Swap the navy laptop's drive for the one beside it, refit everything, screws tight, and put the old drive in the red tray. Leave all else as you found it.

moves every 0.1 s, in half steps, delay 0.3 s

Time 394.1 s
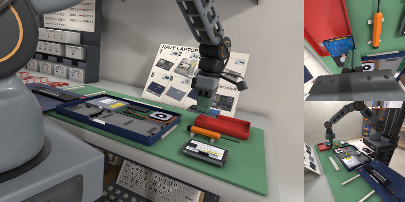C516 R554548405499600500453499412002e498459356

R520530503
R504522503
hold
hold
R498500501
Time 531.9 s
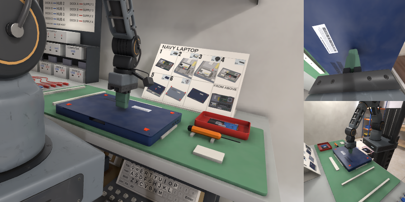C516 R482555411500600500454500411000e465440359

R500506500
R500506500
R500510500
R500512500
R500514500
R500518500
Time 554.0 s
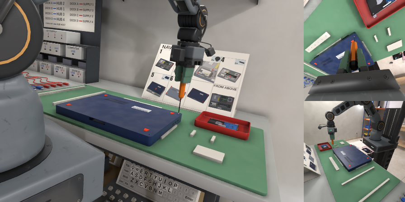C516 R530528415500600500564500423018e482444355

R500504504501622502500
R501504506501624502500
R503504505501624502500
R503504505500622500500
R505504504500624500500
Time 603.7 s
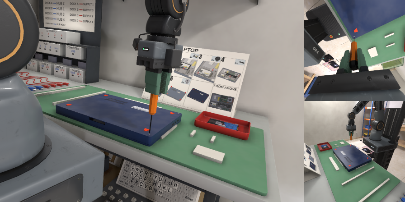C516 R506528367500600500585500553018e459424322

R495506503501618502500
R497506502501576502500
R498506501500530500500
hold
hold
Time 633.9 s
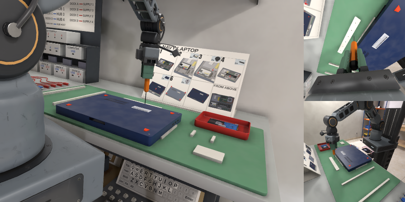C516 R500533445500600500523500403018e471454371

hold
R501500502
R501500502
hold
R501500502
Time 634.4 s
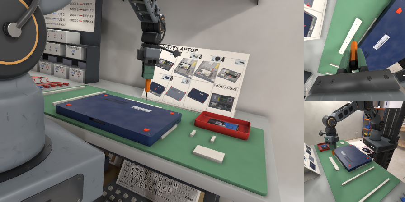C516 R501533446500600500523500403018e472455372

R501500502
hold
hold
hold
hold
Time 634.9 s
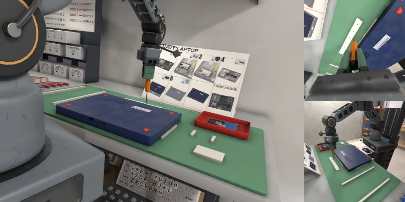C516 R501533446500600500523500403018e472455372

hold
hold
R501500502
hold
R501500502
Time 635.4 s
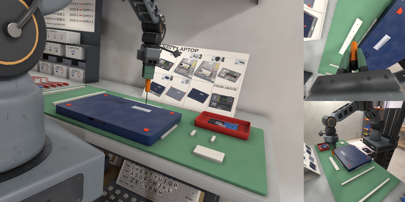C516 R501533446500600500523500403018e472455372

R501498502
hold
hold
hold
hold
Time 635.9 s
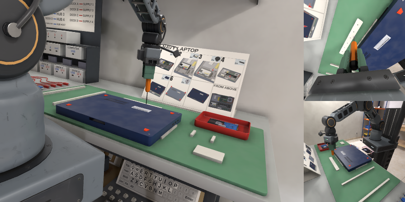C516 R501533447500600500523500403018e472456372

hold
hold
hold
R501500502
hold
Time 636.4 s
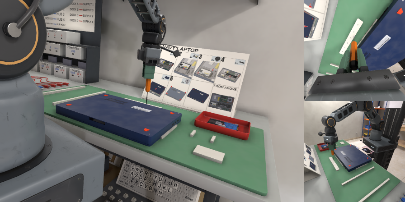C516 R501533447500600500523500403018e472456372

R501498502
R502498503
hold
hold
hold
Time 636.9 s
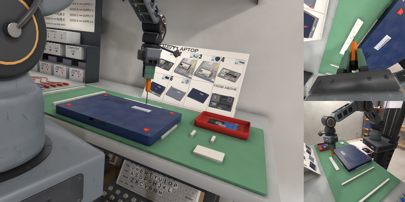C516 R502533447500600500523500403018e472456373

hold
hold
hold
hold
hold
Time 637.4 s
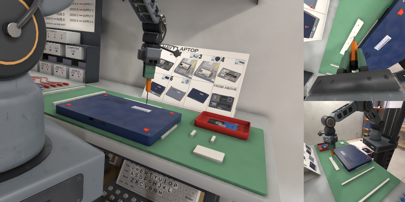C516 R502533448500600500523500403018e472456373

R498498501
R496498505
R492500507
R492502507
R492500507
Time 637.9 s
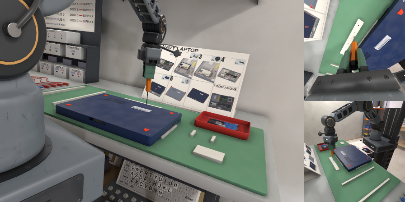C516 R501533448500600500523500403018e472457373

R492500507
R492500507
hold
R498500501
hold
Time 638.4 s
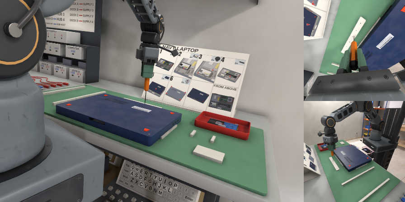C516 R499533450500600500523500403018e471458374

hold
hold
hold
hold
hold
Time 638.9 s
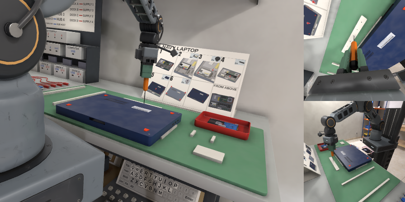C516 R499533450500600500523500403018e471458374

R498500501
R499500503
hold
hold
R501498502
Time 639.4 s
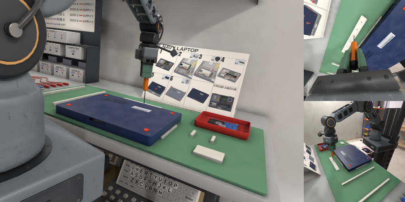C516 R499533450500600500523500403018e471458374

hold
hold
hold
hold
hold
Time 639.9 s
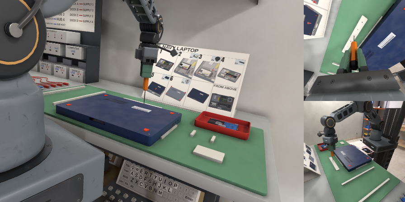C516 R499533451500600500523500403018e471458374

hold
R500496496
R496494489
R495496482
R494500481
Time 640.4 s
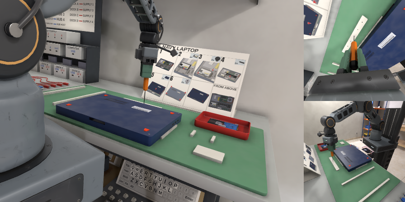C516 R499533451500600500523500403018e471458374

R496504484
R497508490
R498506497
hold
hold
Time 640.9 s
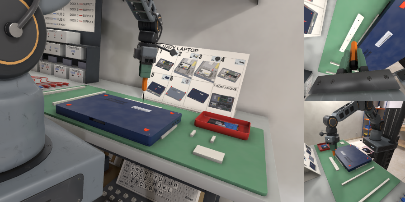C516 R498533447500600500523500403018e470454372

hold
R501500502500524500500
R502500503500548500500
R500500504500558500500
R500500504500558500500
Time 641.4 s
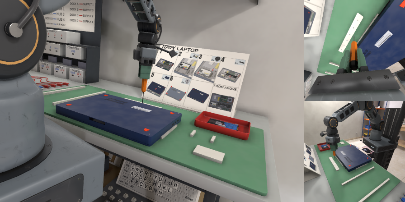C516 R498534447500600500517500401018e470454372

R500500504500554500500
R502500503498546501500
R502500503498528501500
R501500502500512500500
hold
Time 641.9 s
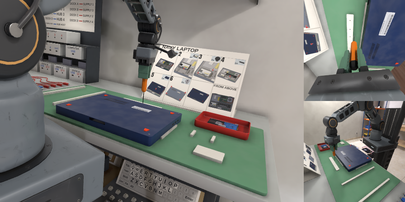C516 R498534448500600500468500405018e470455373

hold
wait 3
R501498502
hold
R501500502
R501500502
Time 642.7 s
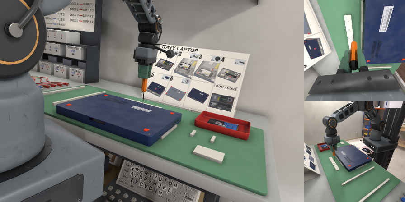C516 R498534448500600500463500407018e470456373

hold
R501500502
hold
hold
hold
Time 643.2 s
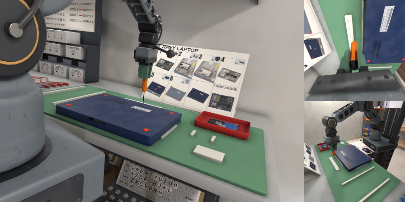C516 R498534448500600500463500407018e471456373

hold
hold
hold
hold
R502498499
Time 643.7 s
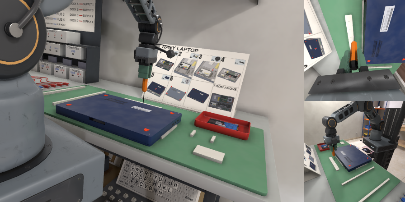C516 R498534449500600500463500407018e471456373

hold
R501498502
hold
R501498502
R501498502
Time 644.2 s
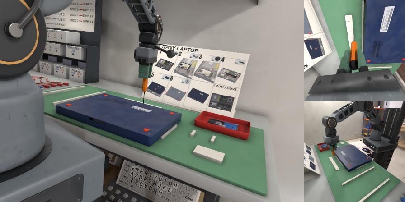C516 R498534449500600500463500407018e471456373

R501500502
hold
R501500502
hold
hold
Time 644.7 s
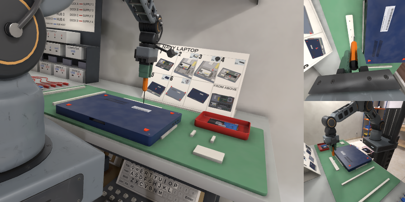C516 R499533449500600500463500407018e471457374

hold
hold
hold
hold
R499498498
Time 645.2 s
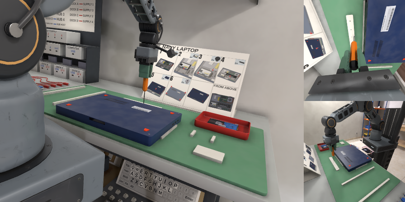C516 R499533449500600500463500407018e471457374

R500496500
R500492500
R500490500
R500488500
R500486500
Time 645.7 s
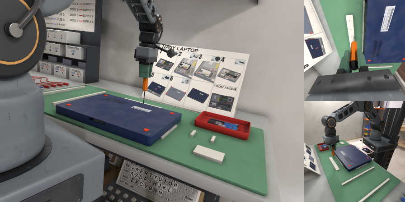C516 R499533449500600500463500407018e471457374

hold
hold
hold
hold
hold
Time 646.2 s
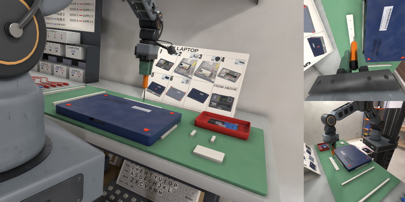C516 R499531449500600500463500407018e471456373

hold
R487478489500474500500
R469458476500446500500
R440462458500436500500
R417482441500436500500
R403494433500436500500
R401496429498434501500
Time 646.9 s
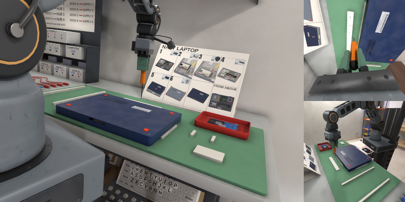C516 R492525445500600500493500400018e467449368

R402498431497434499500
R402498431498436501500
R400496432500436500500
R402496431500436500500
R403498433498436501500
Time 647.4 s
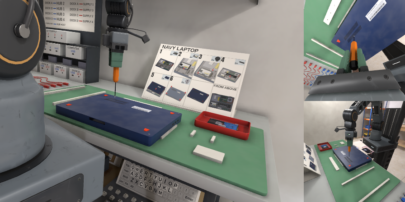C516 R466524427500600500550500413018e455434353

R406498433498434501500
R414498440498434501500
R425498448498436501500
R448508465498436501500
R469516478500440500500
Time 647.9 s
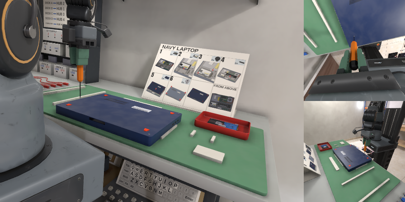C516 R441523410501600500590499457018e447427339

R486514492500462500500
R496504497
hold
hold
hold
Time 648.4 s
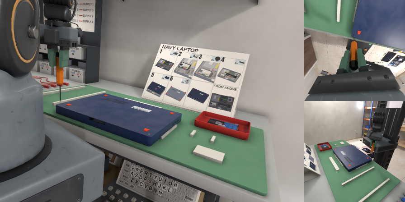C516 R434525404501600500600499495018e445426336

hold
R500500500
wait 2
R500504500
R500508500
R500510500
R500508500
R500506500
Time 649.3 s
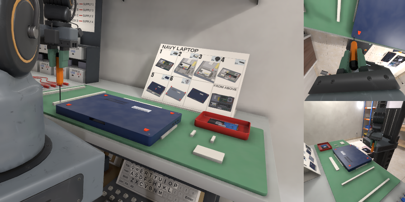C516 R434526405501600500600499495018e445427337

R500506500
hold
hold
hold
hold
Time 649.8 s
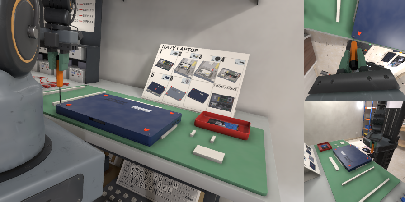C516 R434528405501600500600499495018e445427338

hold
R500500500
R500502500
hold
hold
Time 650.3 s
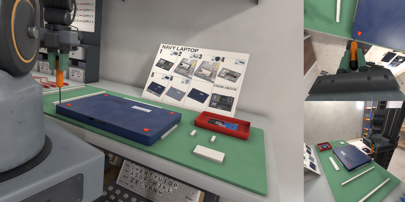C516 R434528405501600500600499495018e445427338

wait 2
R500502500500508500500
R498502501500548500500
R497504502500594500500
R495504503500618500500
R496504505500624500500
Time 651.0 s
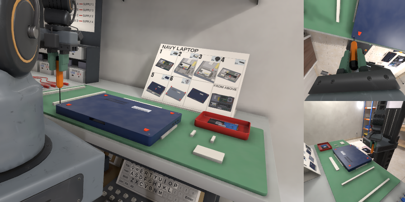C516 R433528405500600500599500489018e444427338

R496506505500624500500
R497506506500624500500
R499506507500626500500
R501506506500626500500
R501506506500624500500
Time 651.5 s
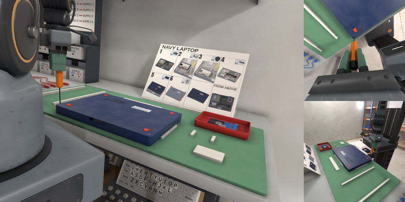C516 R432528405500600500540500408018e444427339

R504506507500624500500
R506506506500624500500
R506506503500626500500
R506506503500624500500
R508506502500624500500
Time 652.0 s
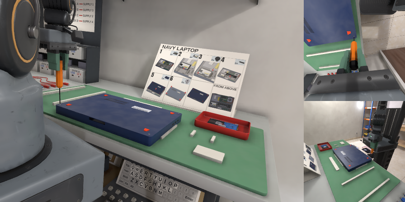C516 R432528407500600500443500418018e444428340

R507506501500624500500
R508506498500626500500
R507506496500626500500
R507506496500624500500
R504506495500624500500
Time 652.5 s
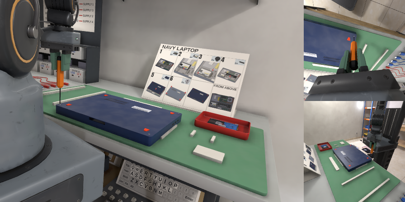C516 R434528408500600500403500526018e445428340

R503506494500624500500
R503506494500624500500
R501506493500626500500
R499506494498626501500
R497506495500624500500
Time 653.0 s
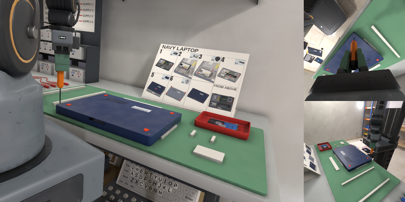C516 R435528406500600500482500598018e445427339

R496506493500624500500
R495504496500616500500
R496504497498576501500
hold
R500504500500506500500
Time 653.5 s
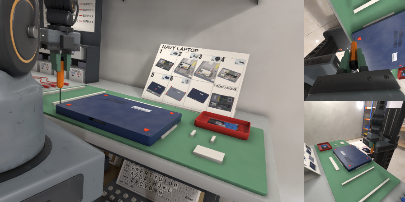C516 R435528405500600500580499560018e445427338

hold
hold
hold
hold
R500500500
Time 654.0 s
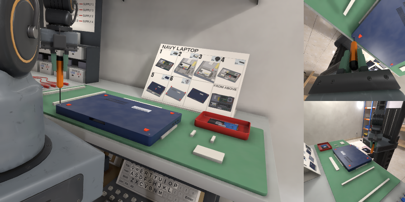C516 R434528405500600500592500540018e445427338

R502494499500492500500
R503492501500450500500
R504496503500406500500
R506500506500382500500
R504500507500378500500
R501498506500378500500
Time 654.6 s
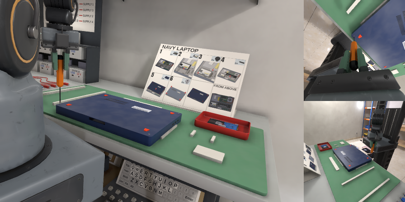C516 R435527405500600500573500569018e445427338

R501500506500378500500
R499500507500376500500
R498500505500376500500
R496500505500376500500
R496500505500378500500
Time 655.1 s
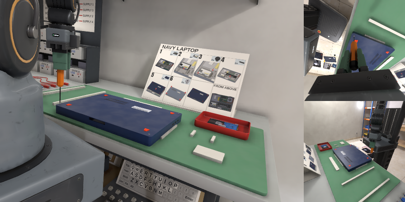C516 R435527407500600500471500596018e445427339

R495500503500378500500
R494500501500378500500
R493500499500376500500
R493500499500376500500
R495500498500376500500
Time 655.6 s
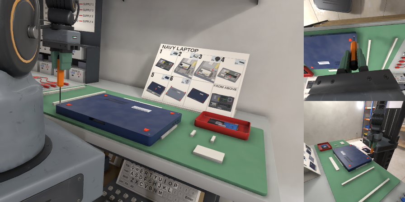C516 R434527408500600500401500515018e445428340

R495498496502378499500
R495498496502378499500
R496500493500378500500
R499500494500376500500
R501500493500376500500
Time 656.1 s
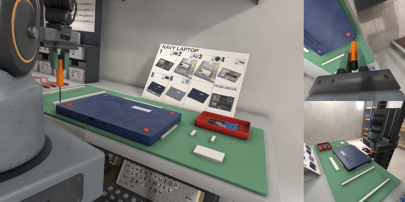C516 R432527407500600500443500418018e444428339

R501500493500376500500
R502500495500378500500
R504500495502378499500
R506500494502376499500
R507498496500376500500
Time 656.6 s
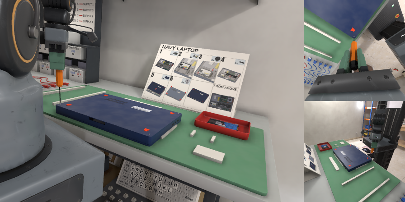C516 R432527405500600499550500413018e444427338

R506500499500386500500
R504504500500428500500
R500508500500480500500
R497506499500544500500
R496506500500594500500
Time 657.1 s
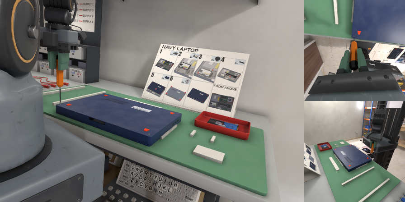C516 R434528405500600500600500493018e445427338

R495504503500618500500
R496506505500624500500
R496506505500624500500
R497506506500624500500
R499506507498624501500
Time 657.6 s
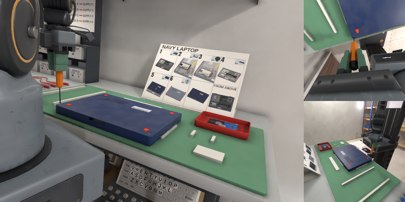C516 R433528405500600500567500426018e444427338

R499506507498626501500
R501506506500626500500
R503506505500624500500
R505506504500624500500
R506506503500624500500
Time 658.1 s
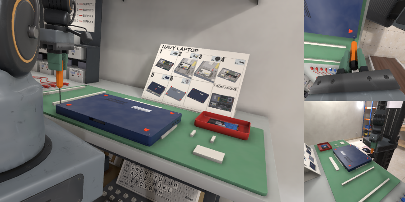C516 R432528407500600500472500404018e444428340

R506506503500624500500
R507506501498624501500
R507506501498624501500
R508506498500626500500
R507506496500626500500
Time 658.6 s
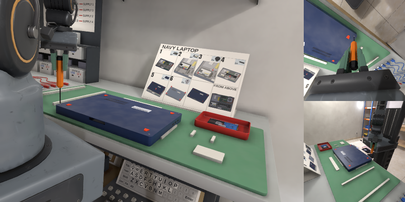C516 R434528408500600500400500493018e444428340

R506506494500624500500
R506506494498624501500
R503506494498626501500
R501506493500626500500
R500506491500624500500
